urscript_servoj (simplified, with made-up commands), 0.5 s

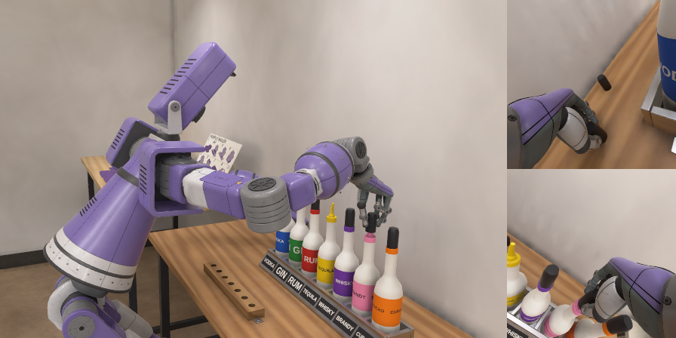R joints 117 80 -72 103 -101 71 -156, 527 -394 309, 0 0 -100, 100 1 0, 17, tips 16 29 124, 24 61 125, 5 61 125, -10 43 56. L joints 89 34 -72 69 65 -44 3, 648 148 39, 0 0 -100, -86 51 0, 18, tips 15 -29 124, 24 -62 125, 6 -62 126, -10 -42 57. Torso joints 382. Base. Camera -275 -1292 703, 44 87 -22, 89 -45 2
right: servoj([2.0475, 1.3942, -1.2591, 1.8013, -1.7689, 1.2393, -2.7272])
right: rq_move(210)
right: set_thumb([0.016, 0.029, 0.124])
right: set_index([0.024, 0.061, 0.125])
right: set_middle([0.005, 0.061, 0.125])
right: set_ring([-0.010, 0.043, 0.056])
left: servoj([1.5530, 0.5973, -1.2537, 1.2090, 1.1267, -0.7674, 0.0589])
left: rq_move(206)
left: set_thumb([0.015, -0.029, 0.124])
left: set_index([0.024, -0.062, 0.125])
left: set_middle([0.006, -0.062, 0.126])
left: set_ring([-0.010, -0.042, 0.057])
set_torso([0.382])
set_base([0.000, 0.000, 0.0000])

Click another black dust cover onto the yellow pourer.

right: servoj([2.0390, 1.3971, -1.2624, 1.8048, -1.7728, 1.2286, -2.7247])
right: rq_move(201)
right: set_thumb([0.016, 0.028, 0.124])
right: set_index([0.025, 0.063, 0.125])
right: set_middle([0.004, 0.063, 0.125])
left: rq_move(246)
left: set_thumb([0.017, -0.049, 0.118])
left: set_index([0.022, -0.054, 0.123])
left: set_middle([0.006, -0.052, 0.122])
left: set_ring([-0.010, -0.043, 0.056])
set_base([0.000, 0.000, 0.0001])
